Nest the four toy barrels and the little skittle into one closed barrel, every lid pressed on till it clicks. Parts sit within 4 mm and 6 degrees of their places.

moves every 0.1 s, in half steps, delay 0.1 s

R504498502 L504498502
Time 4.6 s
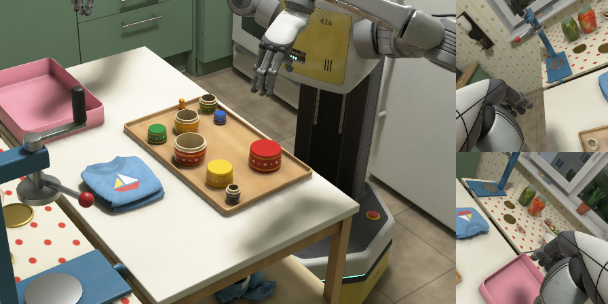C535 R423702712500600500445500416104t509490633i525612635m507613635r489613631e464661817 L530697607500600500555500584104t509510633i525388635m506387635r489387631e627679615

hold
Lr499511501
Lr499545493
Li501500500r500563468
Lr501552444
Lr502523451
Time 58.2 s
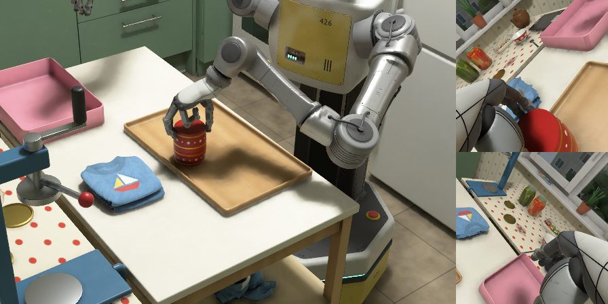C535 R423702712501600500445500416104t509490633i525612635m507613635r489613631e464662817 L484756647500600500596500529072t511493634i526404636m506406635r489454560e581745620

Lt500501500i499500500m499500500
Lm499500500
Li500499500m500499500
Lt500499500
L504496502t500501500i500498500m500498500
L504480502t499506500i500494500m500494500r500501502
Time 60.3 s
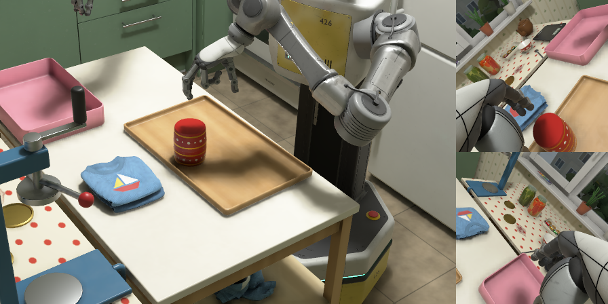C535 R423702712501600500445500416104t509490633i525612635m507613635r489613631e464662817 L497731652501600500596499529098t509506634i525392635m507392635r489457571e584725614

hold
hold
hold
hold
hold
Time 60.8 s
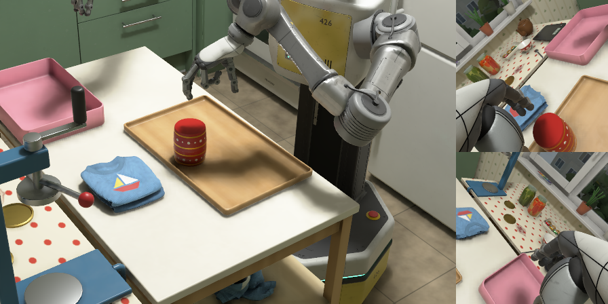C535 R423702712501600500445500416104t509490633i525612635m507613635r489613631e464662817 L497731652501600500596499529098t509506634i525392635m507392635r489457571e584725614

done
